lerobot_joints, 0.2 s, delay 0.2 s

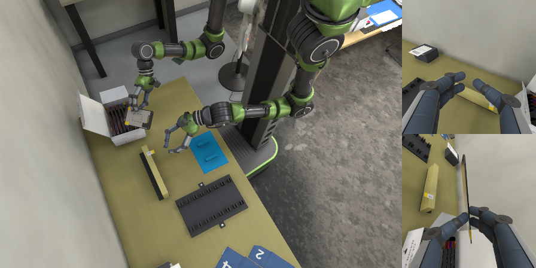R joints 5 -1 117 34 -99 -21, 569 -107 1037, 74 60 -31, 46 -11 88, 0, tips 0 -8 144, 12 7 146, -12 6 147. L joints -16 -18 127 22 -38 88, 542 123 1042, 89 19 -42, 24 -97 6, 13, tips 0 15 145, 12 -15 147, -12 -14 146. Torso joints 682. Base. Camera 673 537 1963, -25 -38 -89, -84 55 0
{"right_j1.pos": 4.6, "right_j2.pos": -0.7, "right_j3.pos": 117.3, "right_j4.pos": 34.0, "right_j5.pos": -98.9, "right_j6.pos": -20.5, "right_grip.pos": 0, "right_thumb_x.pos": 0.0, "right_thumb_y.pos": -7.7, "right_thumb_z.pos": 144.2, "right_index_x.pos": 11.5, "right_index_y.pos": 6.8, "right_index_z.pos": 146.0, "right_middle_x.pos": -11.5, "right_middle_y.pos": 6.0, "right_middle_z.pos": 146.7, "left_j1.pos": -16.2, "left_j2.pos": -17.9, "left_j3.pos": 127.1, "left_j4.pos": 21.7, "left_j5.pos": -38.3, "left_j6.pos": 88.1, "left_grip.pos": 10, "left_thumb_x.pos": 0.0, "left_thumb_y.pos": 15.4, "left_thumb_z.pos": 145.1, "left_index_x.pos": 11.5, "left_index_y.pos": -14.6, "left_index_z.pos": 146.8, "left_middle_x.pos": -11.5, "left_middle_y.pos": -14.4, "left_middle_z.pos": 146.2, "t1.pos": 682.4, "forward.pos": 0.0, "left.pos": 0.0, "turn_left.pos": 0.0}

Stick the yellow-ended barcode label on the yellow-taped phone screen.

{"right_j1.pos": 10.2, "right_j2.pos": 3.4, "right_j3.pos": 114.0, "right_j4.pos": 33.9, "right_j5.pos": -105.0, "right_j6.pos": -44.0, "right_grip.pos": 0, "right_thumb_x.pos": 0.0, "right_thumb_y.pos": 5.2, "right_thumb_z.pos": 138.2, "right_index_x.pos": 11.5, "right_index_y.pos": -5.2, "right_index_z.pos": 140.0, "right_middle_x.pos": -11.5, "right_middle_y.pos": -8.0, "right_middle_z.pos": 139.7, "left_j1.pos": -20.8, "left_j2.pos": -18.3, "left_j3.pos": 123.2, "left_j4.pos": 12.3, "left_j5.pos": -41.0, "left_j6.pos": 76.9, "left_grip.pos": 10, "left_thumb_x.pos": 0.0, "left_thumb_y.pos": 15.8, "left_thumb_z.pos": 144.4, "left_index_x.pos": 11.5, "left_index_y.pos": -14.4, "left_index_z.pos": 146.9, "left_middle_x.pos": -11.5, "left_middle_y.pos": -13.7, "left_middle_z.pos": 146.2, "t1.pos": 682.4, "forward.pos": 0.0, "left.pos": -0.2, "turn_left.pos": 0.0}
